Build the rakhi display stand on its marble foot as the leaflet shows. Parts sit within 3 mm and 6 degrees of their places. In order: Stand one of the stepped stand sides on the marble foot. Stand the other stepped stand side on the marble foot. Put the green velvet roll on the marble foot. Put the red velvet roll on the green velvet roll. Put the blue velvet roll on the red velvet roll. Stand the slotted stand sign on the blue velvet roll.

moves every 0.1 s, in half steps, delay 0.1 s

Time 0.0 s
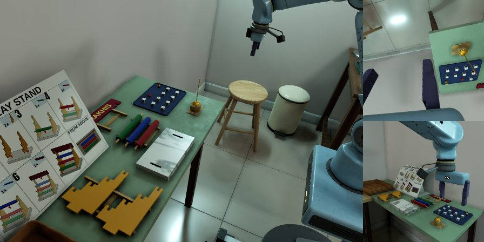C538 R583614518500600500460500408072e638537464

hold
B504500500
B514500500
B528500500
B541500500
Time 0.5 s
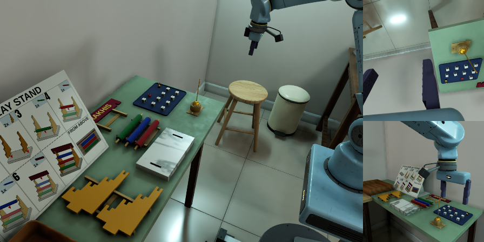C538 R579614519499600500460500408072e635537465

B551500500
B557500500
B559500501
B557500501
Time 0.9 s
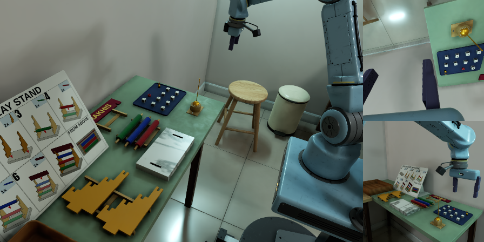C538 R558614528500600500460500408072e617537473

B552500500
B542500500
B531500500
B518500500
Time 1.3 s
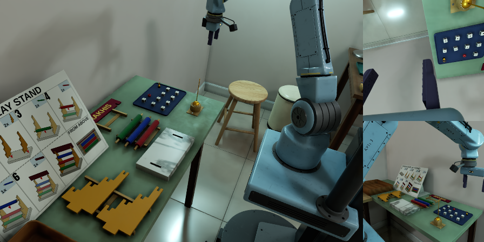C538 R539614537500600500460500408072e596537482

hold
hold
hold
hold
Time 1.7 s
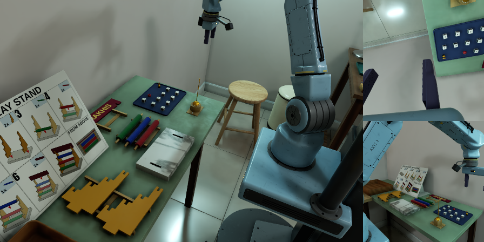C538 R537614538500600500460500408072e591537484

hold
R489508478498494502500
R478516452497486505500
R466524427497478507500
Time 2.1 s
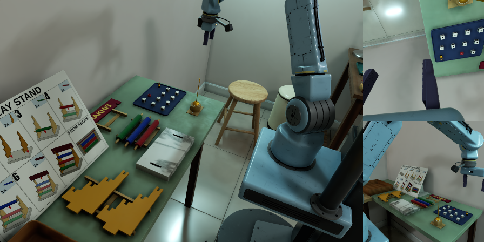C538 R535616535498600499463498407072e592537483

R459530413496474509500
R454532406492474510500
R453532404490472510463
R455532403490472512500
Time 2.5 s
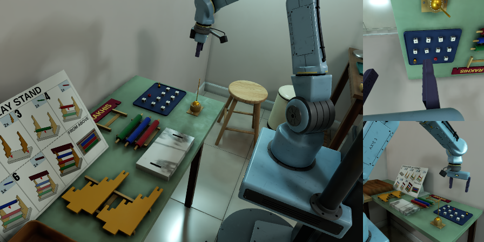C538 R526622516492600494482492402072e591534479

R455532403492474512500
R455534403492474512500e487508505
R453534404490472512500
R456534407490472510500
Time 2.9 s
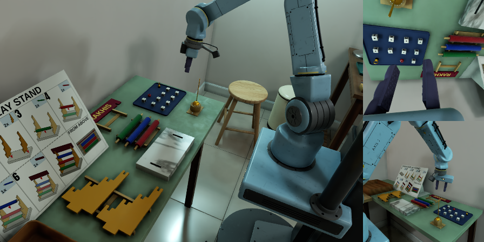C538 R516629495486598485503486401035e588535479

R455534403492472510500
R458534405494474511500
R458534405496474511500
R455536403496474511500
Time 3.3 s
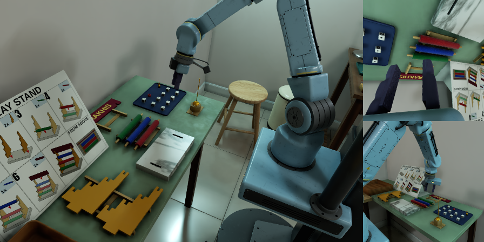C538 R506637474482596477525482405035e581538480

R455536403496472511500
R456534407498472511500
R456534405500472510500
R458534405500472510500
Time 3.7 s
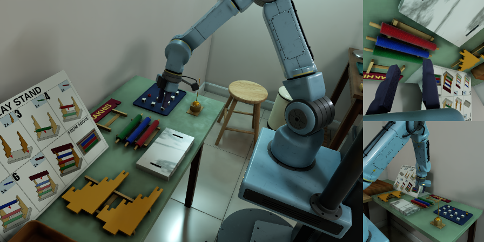C538 R496644453480594471546483413035e569543480

R458536407500472510500
R458536407502474510500
R458534405504474509500
R458534407504474511500
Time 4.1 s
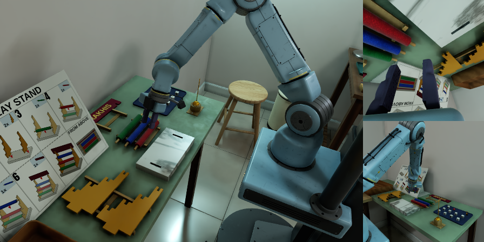C538 R487652432480593468564488424035e554549474

R458534407502474512500
R458534407502474510500
R458534405502472510500
R460534406502472510500
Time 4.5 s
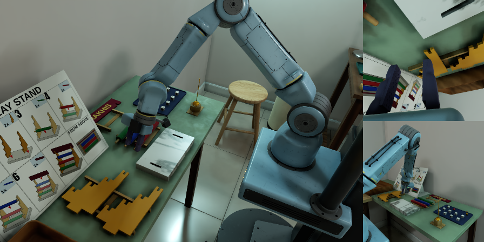C538 R477660412480592466579495439035e540557463

R463532412502474510500
R471526428500480508500
R480518453499488506500
R489508478498494502500
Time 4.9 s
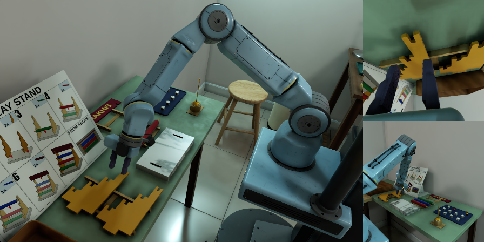C538 R470666395480591463588500453035e529566453

hold
hold
hold
hold
R500500500
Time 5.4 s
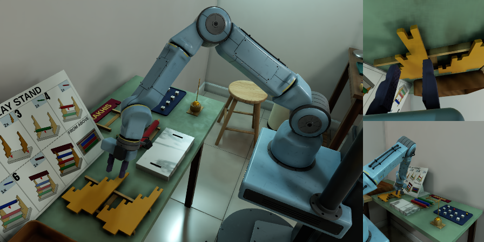C538 R469667393480591462589500455035e528568451

R505500503
R512502508
R514506509
R509510504
R504516499
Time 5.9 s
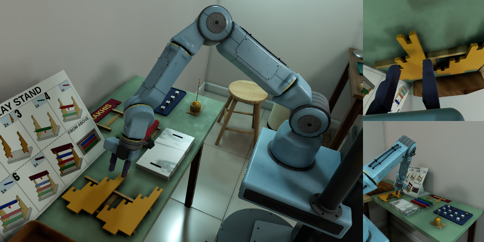C538 R471667394480591462589500455035e528567452

R502524500
R500528500
R498524500
R498518500
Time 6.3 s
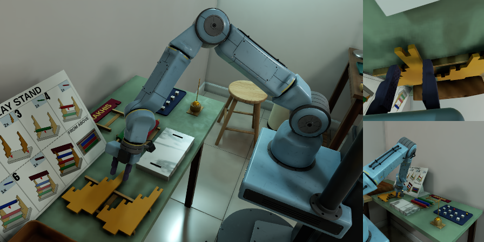C538 R472672394480591462589500455035e527570452

R498510500
R498506500
hold
hold
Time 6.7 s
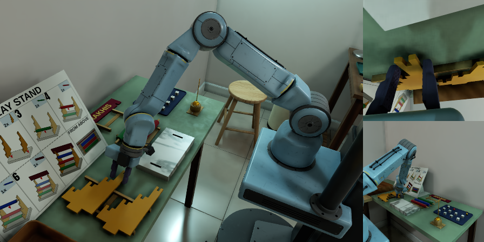C538 R471675394480591462589500455035e526571451

R500500500500498500465
hold
hold
hold
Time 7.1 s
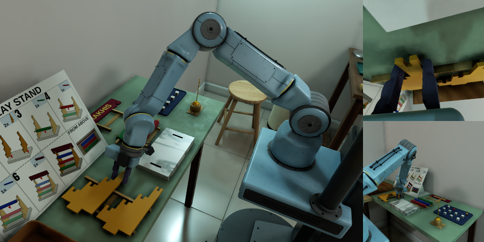C538 R471675394481591462590500456023e526572452

hold
hold
hold
hold
R500478502
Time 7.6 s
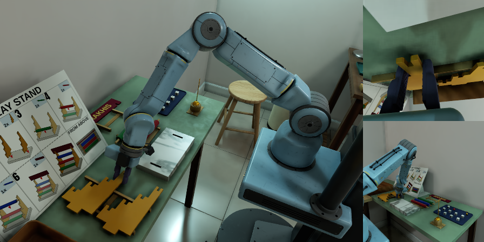C538 R471675394481591462590500455022e526572452

R503456504501496504500
R504448509505486513500
R505454515508478521500
R504460518511476522500
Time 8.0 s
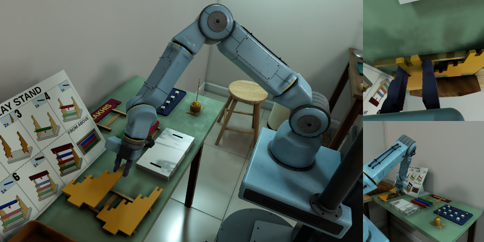C538 R472666396477590463592507462022e529566453

R504464520511474524500
R504468518512472526500
R504470518512472526500
R503472516511474524500
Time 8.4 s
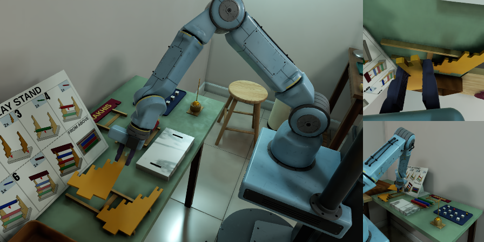C538 R473659400468588466594528482022e535558453

R503472516511474524500
R505474515509474525500
R505476513509472525500
R503478514511472524500
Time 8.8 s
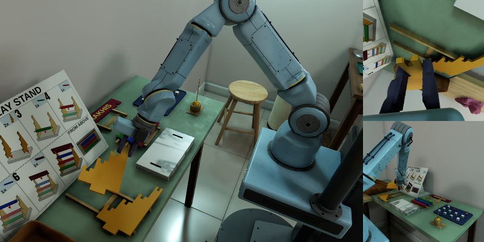C538 R474653403459584465589545504022e541552453

R503478514512474526500
R502478512512474526500
R502478512511472524500
R502480512511474524500
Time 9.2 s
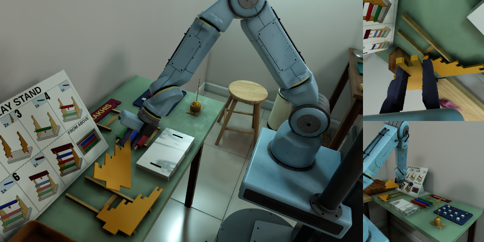C538 R475648406450579463575560526022e546546450

R502480512511474524500
R504480507511472524500
R502482512511472524500
R502484510511472524500
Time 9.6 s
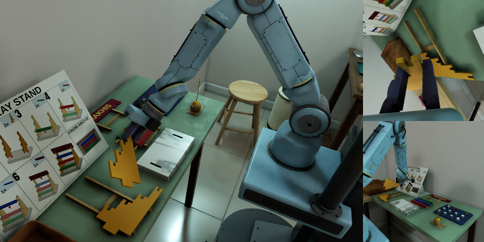C538 R475644408444572459556569546022e550542447

R502482508511474524500
R502484510511474524500
R504484507511474524500
R504484507512472526500
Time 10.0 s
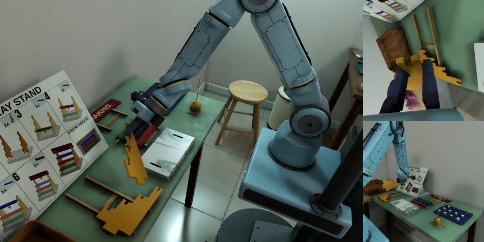C538 R476640410440565453532572561022e552540445

R502484508512472526500
R502486508511474524500
R504488507511474524500
R503488505511472524500
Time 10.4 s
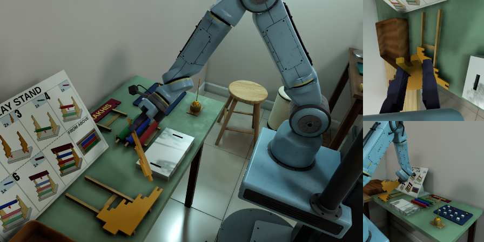C538 R476637412439558447504570572022e553540446

R501488506511472524500
R501488506511474524500
R503488504511474524500
R503488504513474524500
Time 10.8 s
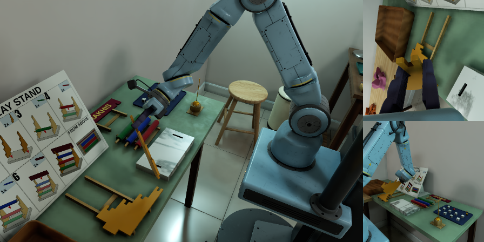C538 R477634413440552439476561576022e553540448

R503490505513472524500
R503490505511472524500
R503492504511474522500
R502492502511474524500
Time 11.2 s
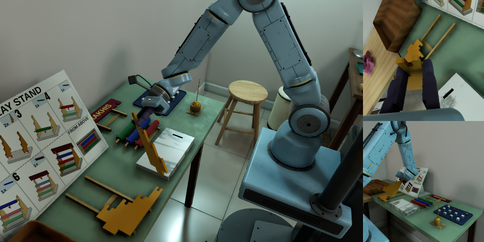C538 R478632414444547432451547573022e553540450

R502490502511472524500
R503492504511472524500
R505494503511474524500
R503494504511474524500
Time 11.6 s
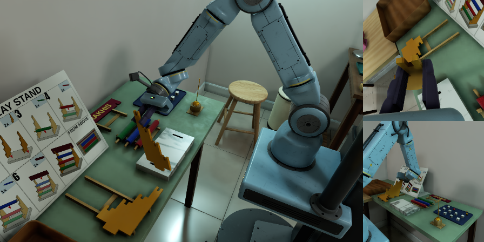C538 R478630414450544425429529564022e552542451

R502494502511472524500
R504494501511472524500
R504494501511474522500
R504496501510480516500
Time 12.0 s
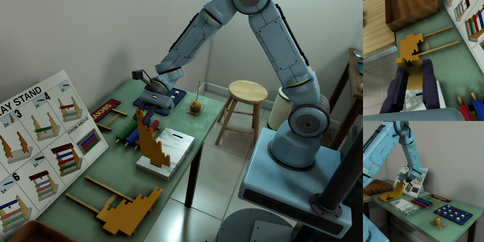C538 R479629415458542419414509549022e551543453

R502500500507486513500
hold
R500500500
hold
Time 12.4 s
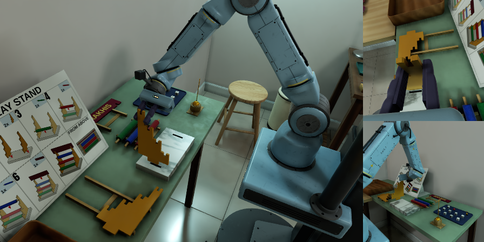C538 R480628415462542418409500542022e550543453

hold
R509500502500498500500
R517502505498498502500
R513506505498498502500
R504510501
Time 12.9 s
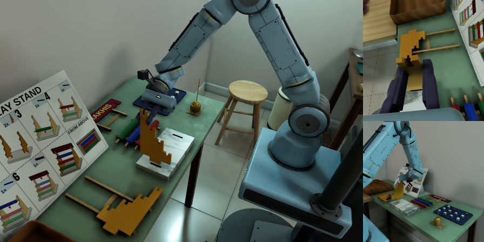C538 R482629416462542417409500541022e551543454

R500512500
R500510500
R500510500
R500510500
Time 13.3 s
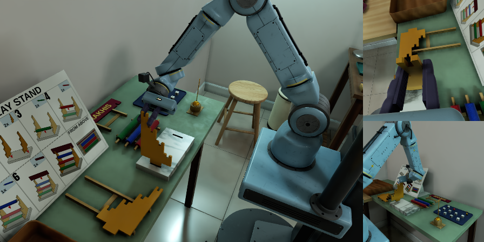C538 R482631416463542417409500541022e550544454

R500512500
R500514500
R500516500
R500514500
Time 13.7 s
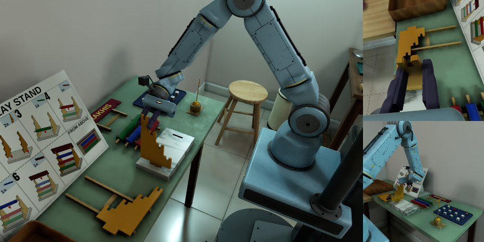C538 R482634416463541417409500541022e548546455

R500512500
R500510500
hold
hold
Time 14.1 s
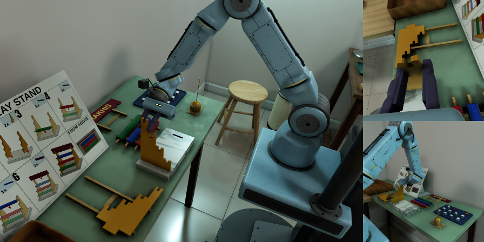C538 R482636416463541417409500541022e546547456

hold
R500500500500500500510
R500500500500500500509
hold
hold
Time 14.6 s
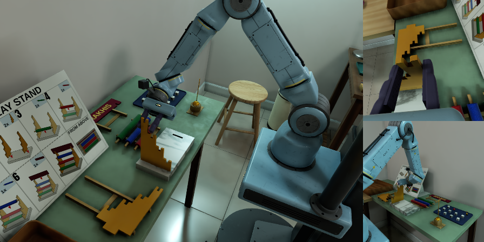C538 R482636416463541417409500541031e546547456

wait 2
R506490521
R514480538
R520476535497506496500
R520474518494512489500
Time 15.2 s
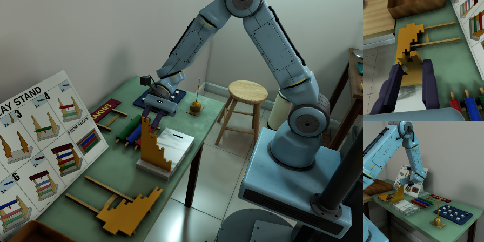C538 R484634420463541417409500541031e549546457

R524472505490518484500
R524472497487524478504
R523476491487526476500
R520480490487526476500
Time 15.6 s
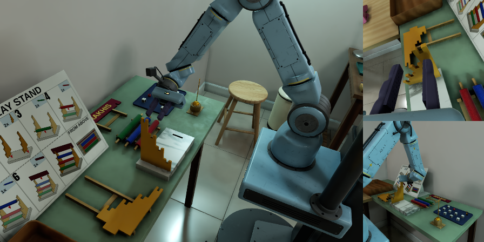C538 R488628422457541419416513552034e556540457

R518484486487528476500
R513490485487526476500
R511492485487526476500
R509496486487526476500
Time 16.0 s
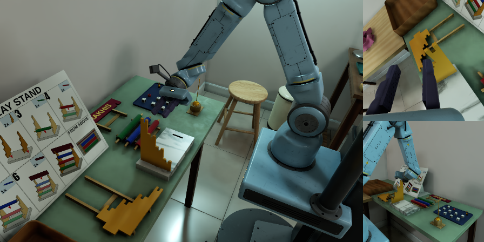C538 R492625419449541425432534565035e562535453

R509498486489526476500
R507502486489526476500
R507504484489526476500
R507506484489526476500
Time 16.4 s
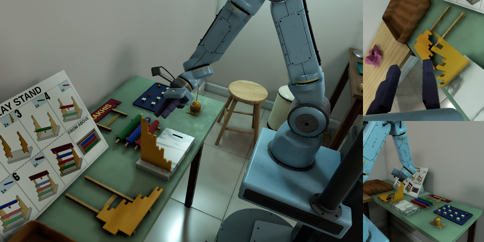C538 R494624416442545432454551573035e566532449

R505508485489526476500
R505510485489528476500
R503514485489528476500
R503514485489526476500
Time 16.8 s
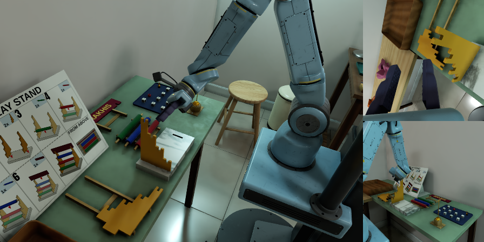C538 R495626412438551440479564574035e568530446

R503516485489526476500
R503518485489526476500
R503518485488526474500
R501520485489526476500
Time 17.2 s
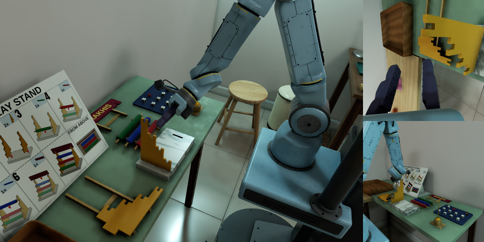C538 R496630409437557448507571570035e568530443

R501520485489526476500
R503522485489526476500
R503522485489528476500
R503524483489526476500
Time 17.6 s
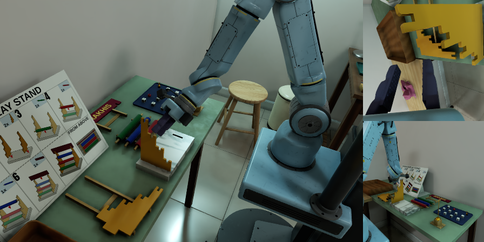C538 R496634406439565455534573559035e566530440

R503526485488526474500
R503526485488526474500
R503524483489526476500
R503526483489526476500
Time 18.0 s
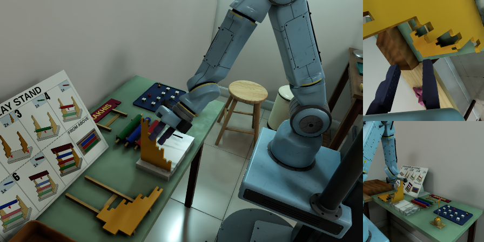C538 R497640403444572460558569543035e563532438

R503526483489526476500
R503526483489526476500
R504528481489526476500
R504528481491526475500
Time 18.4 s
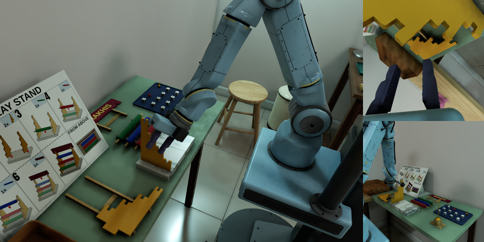C538 R497646399450579464577559524035e558535437

R504528479490526473500
R502526479489526476500
R502526479489526476500
R504528479489526476500
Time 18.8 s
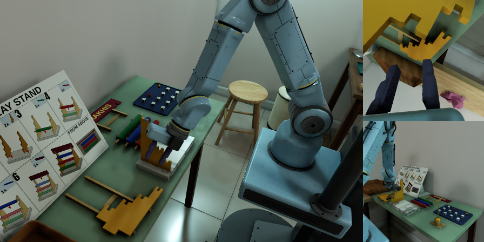C538 R498652394459585466589545503035e553538435

R503528477489526476500
R503528475489528476500
R504528473489528476500
R504528473489526476500
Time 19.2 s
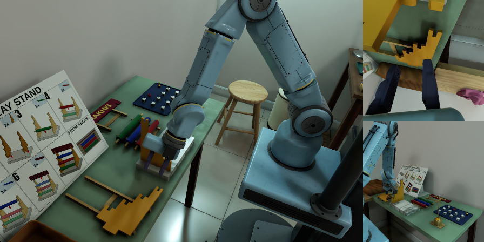C538 R499658389468589466595526481035e547543434

R502526471489526476500
R500524469489524476500
R501520473490520482500
R500514482494514489500
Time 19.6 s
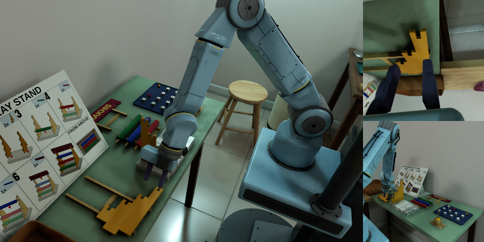C538 R499664383478591464592506461035e540549433

R502506489497506495500
R501502496
R500500500
R500500500500500500500
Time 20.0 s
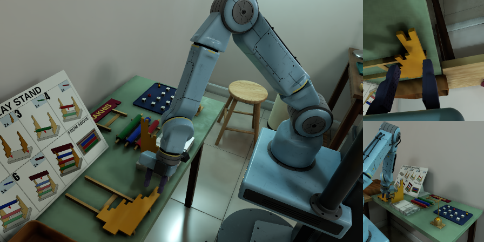C538 R499666380481591462589500455035e538551433

R500502500
R502512502
R502524502
R502530500
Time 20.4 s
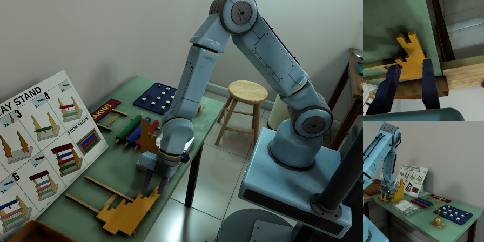C538 R500667380481591462589500455035e537552433

R500530500
R500526500
R498520502
R498514500
